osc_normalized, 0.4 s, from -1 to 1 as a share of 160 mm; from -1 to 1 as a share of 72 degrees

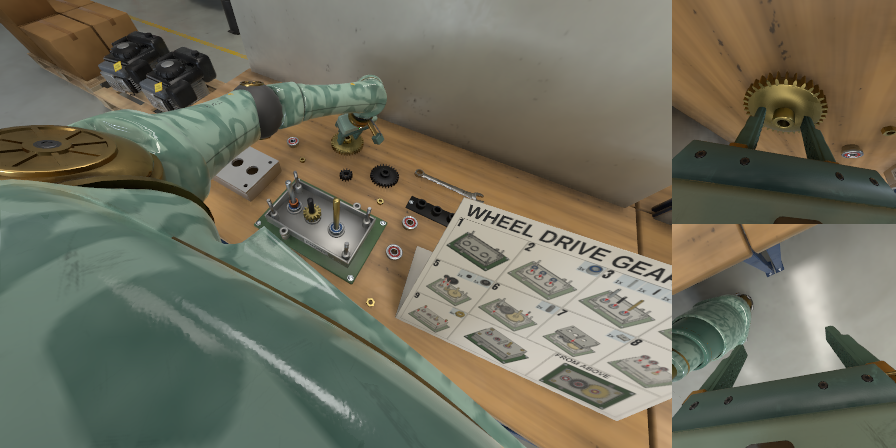R 120 -527 129, 0 -1 -100, 1 -100 1, 110. L 611 415 30, 17 40 -90, -93 38 0, 50. Base. Head 40 60. Camera 106 43 540, 38 32 -87, 64 -77 0

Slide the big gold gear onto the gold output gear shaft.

[0.000, 0.000, 0.000, 0.000, 0.000, 0.000, -1.00, 0.001, 0.000, -0.006, 0.000, 0.000, 0.000, 1.00, 0.000, 0.000, 0.000, 0.000, 0.000]
